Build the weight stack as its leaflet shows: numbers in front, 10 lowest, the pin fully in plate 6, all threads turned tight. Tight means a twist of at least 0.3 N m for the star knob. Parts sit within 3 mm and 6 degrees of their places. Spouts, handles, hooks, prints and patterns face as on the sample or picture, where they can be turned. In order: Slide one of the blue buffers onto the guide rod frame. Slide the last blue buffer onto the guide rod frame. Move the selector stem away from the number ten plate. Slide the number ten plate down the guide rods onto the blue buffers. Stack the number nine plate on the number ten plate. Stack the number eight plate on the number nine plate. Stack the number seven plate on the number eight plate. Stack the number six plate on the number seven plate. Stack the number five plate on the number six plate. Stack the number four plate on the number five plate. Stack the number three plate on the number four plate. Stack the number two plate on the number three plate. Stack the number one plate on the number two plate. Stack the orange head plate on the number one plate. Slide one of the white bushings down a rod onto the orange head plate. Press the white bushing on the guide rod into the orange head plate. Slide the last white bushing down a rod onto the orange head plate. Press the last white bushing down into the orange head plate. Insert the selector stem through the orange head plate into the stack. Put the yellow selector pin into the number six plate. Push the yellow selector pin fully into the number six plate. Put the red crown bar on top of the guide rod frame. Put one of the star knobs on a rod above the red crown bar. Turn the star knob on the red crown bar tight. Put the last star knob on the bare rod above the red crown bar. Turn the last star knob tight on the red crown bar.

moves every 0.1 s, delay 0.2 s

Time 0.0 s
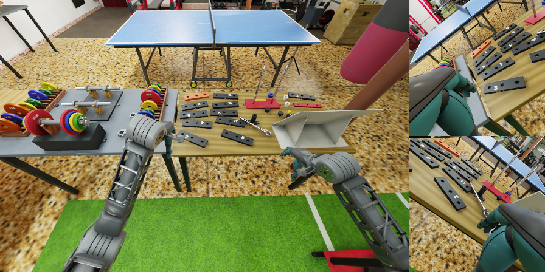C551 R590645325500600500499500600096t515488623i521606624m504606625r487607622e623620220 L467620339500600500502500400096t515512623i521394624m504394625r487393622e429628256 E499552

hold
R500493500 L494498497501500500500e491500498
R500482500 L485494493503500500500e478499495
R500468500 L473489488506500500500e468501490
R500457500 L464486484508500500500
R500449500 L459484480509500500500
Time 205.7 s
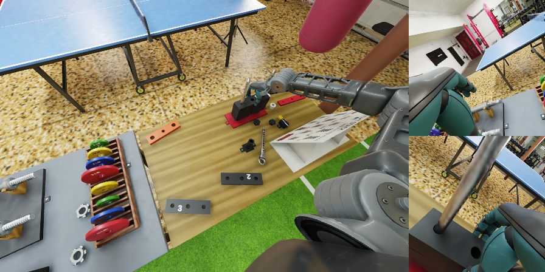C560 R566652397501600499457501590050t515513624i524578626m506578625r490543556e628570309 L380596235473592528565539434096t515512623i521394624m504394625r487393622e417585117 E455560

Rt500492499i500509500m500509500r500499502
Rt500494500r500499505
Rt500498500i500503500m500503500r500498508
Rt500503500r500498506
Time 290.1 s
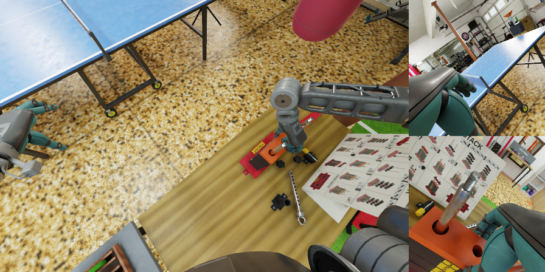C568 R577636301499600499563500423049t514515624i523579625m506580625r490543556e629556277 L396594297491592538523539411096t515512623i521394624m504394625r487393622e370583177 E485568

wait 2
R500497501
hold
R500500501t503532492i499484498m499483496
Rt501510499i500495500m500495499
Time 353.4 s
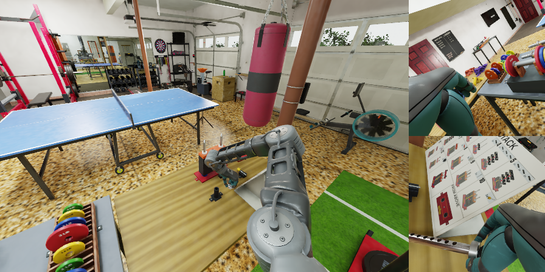C530 R538666404500600494600500491013t515529624i515569625m507545563r490542556e570568360 L407606151461592504592539491096t515512623i521394624m504394625r487393622e512595084 E415530

R501477520481500501500
R501475517481500502500
R501473514481500502500
R501473508483500501500
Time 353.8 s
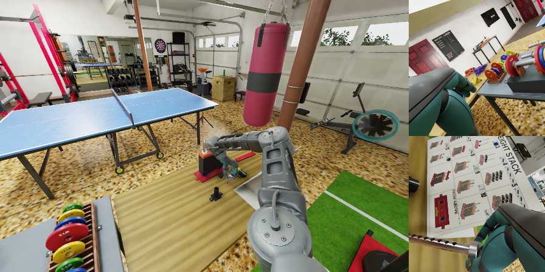C530 R539656411497595468600500491013t516529624i516569625m507545563r490542556e564571362 L407606151461592504592539491096t515512623i521394624m504394625r487393622e512595084 E415530

R500473504486500501500e483500505
R500474501488499501500e483491504
R501475497491499500500e487482502
R501477493493500500500e492477499
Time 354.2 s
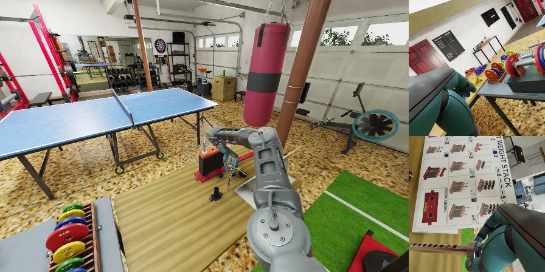C530 R539645413495585447600500491013t516529624i516569625m507545563r490542556e556572365 L407606151461592504592539491096t515512623i521394624m504394625r487393622e512595084 E415530

R501477490494500500500e495474497
R501477490495500500500e495476498
R500472484496500500500e499466493
R501463475e505452486
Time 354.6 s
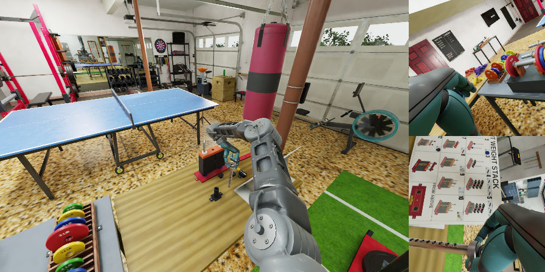C530 R539636409495579438600500491013t516529624i516569625m507545563r490542556e552564365 L407606151461592504592539491096t515512623i521394624m504394625r487393622e512595084 E415530

R501457467e505441479
R501456464e499439474
R501457464e492440470
R500459466e493448469
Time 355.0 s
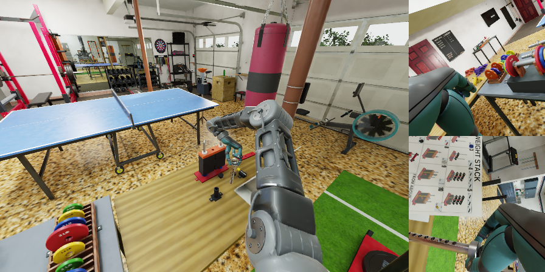C530 R539622398495577437600500491013t516529624i516569625m507545563r490542556e553546360 L408606151461592504592539491096t515512623i521394624m504394625r487393622e512595084 E415530

R501465471e500463473
R501473478e505477479
R502483487e505488487
R501492495e502495495
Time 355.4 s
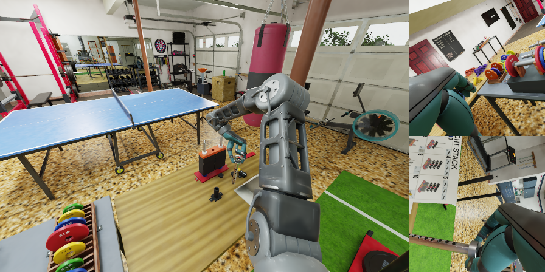C530 R539608386495577437600500491013t516529624i516569625m507545563r490542556e551526348 L407607151461592504592539491096t515512623i521394624m504394625r487393622e512595084 E415530

hold
hold
hold
hold
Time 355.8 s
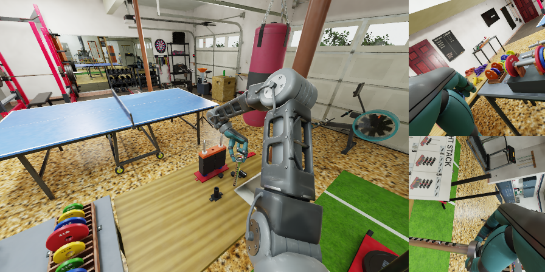C530 R539604383495577436600500491013t516529624i516569625m507545563r490542556e552522345 L407606151461592504592539491096t515512623i521394624m504394625r487393622e512595084 E415530

hold
B502497497
B506492492
B511486486
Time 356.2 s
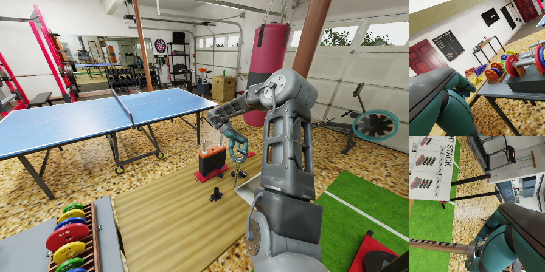C530 R539604383495577436600500491013t516529624i516569625m507545563r490542556e552522345 L407606151461592504592539491096t515512623i521394624m504394625r487393622e512595084 E415530

B517481481
B521476476
B526471471
B531467466
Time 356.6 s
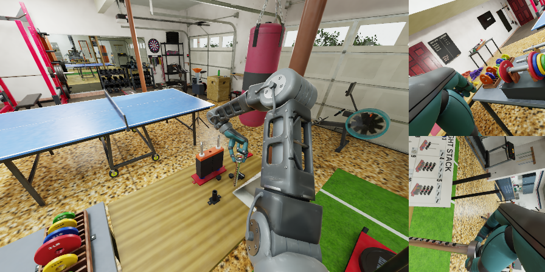C530 R539604383495577436600500491013t516529624i516569625m507545563r490542556e552522345 L408606151461592504592539491096t515512623i521394624m504394625r487393622e512595084 E415530

B536463461
B540460457
B545458454
B550457451
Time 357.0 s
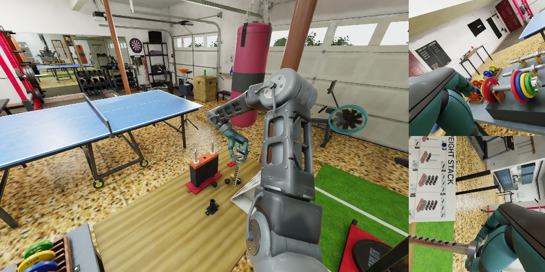C530 R539604383495577436600500491013t516529624i516569625m507545563r490542556e552522343 L407606151461592504592539491096t515512623i521394624m504394625r487393622e516595082 E415530

B554456449
B558455447
B562456445
B565459444
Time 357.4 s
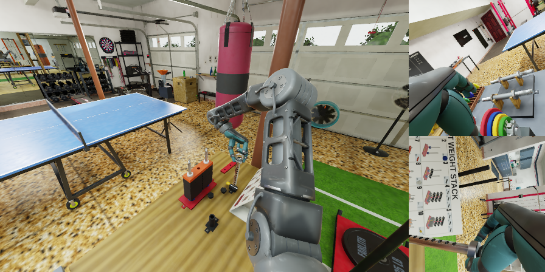C530 R539604383494577436600500491013t516529624i516569625m507545563r490542556e552522345 L407606151461592504592539491096t515512623i521394624m504394625r487393622e512595084 E415530

B567461444
B567464445
Rt499519494r500501500 B568467446
B567471447
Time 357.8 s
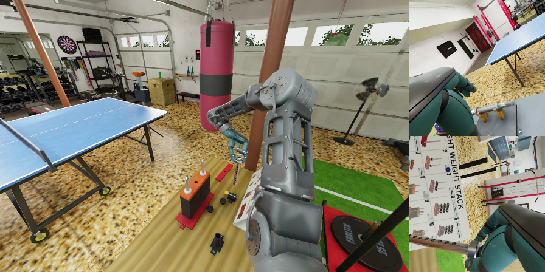C530 R539604383494577436600500491013t516529624i516569625m507545563r490542556e552522345 L407606151461592504592539491096t515512623i521394624m504394625r487393622e512595084 E415530

B565474448
B562478451
B559482454
B554485458
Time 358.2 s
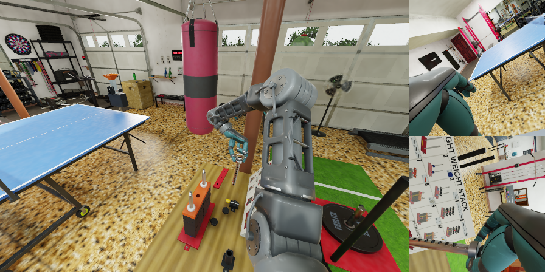C530 R539604383494577436600500491013t515529624i516569625m507545563r490543556e553522344 L407606151461592504592539491096t515512623i521394624m504394625r487393622e518595082 E415530

B549488462
B544491466
B538493471
B531495476
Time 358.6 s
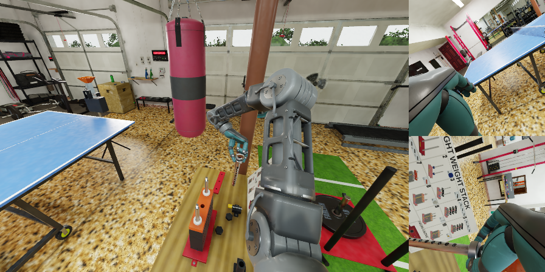C530 R539604383494577436600500491013t515529624i516569625m507545563r490543556e553522344 L407606151461592504592539491096t515512623i521394624m504394625r487393622e516595083 E415530

Rt501519494 B524497481
B517498487
B510499492
hold
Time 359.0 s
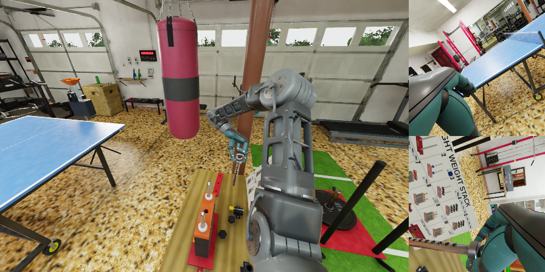C530 R539604383495577436600500491013t515529624i516569625m507545563r490543556e553522345 L407606151461592504592539491096t515512623i521394624m504394625r487393622e514595084 E415530

R501499500
hold
hold
hold
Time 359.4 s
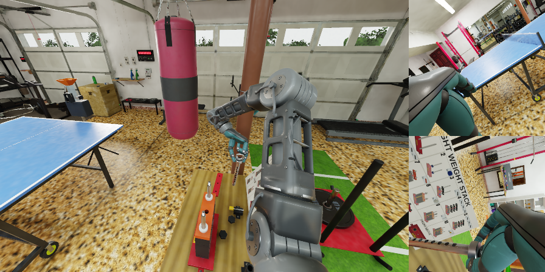C530 R539604383495577436600500491013t515529624i516569625m507545563r490543556e552522345 L408606151461592504592539491096t515512623i521394624m504394625r487393622e512595084 E415530

R499498500499496500500
R498496500499491500500
R496494499498486500500
R495493498497483500500t502519494
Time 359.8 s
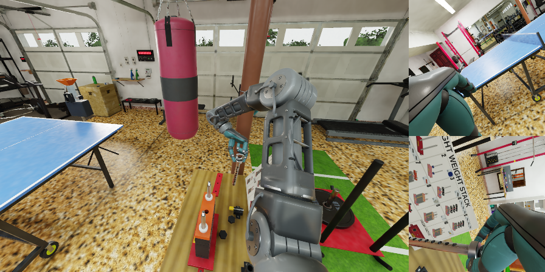C530 R539604383497576436600500495013t515529624i516569625m507545563r490543556e552522345 L408606151461592504592539491096t515512623i521394624m504394625r487393622e512595084 E415530

R495493498497481500500
R495493498497480499500
R495493497497480499500
R494493497497480499500
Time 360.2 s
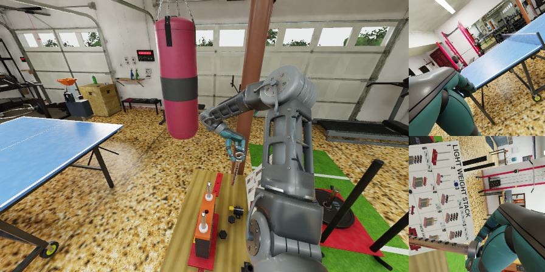C530 R538602382510574434599500515013t516529624i516569625m507545563r490543556e552521343 L407606151461592504592539491096t515512623i521394624m504394625r487393622e512595084 E415530

R494492497497480499500
R495492497497480499500
R495492497497480498500
R495493497498480498500
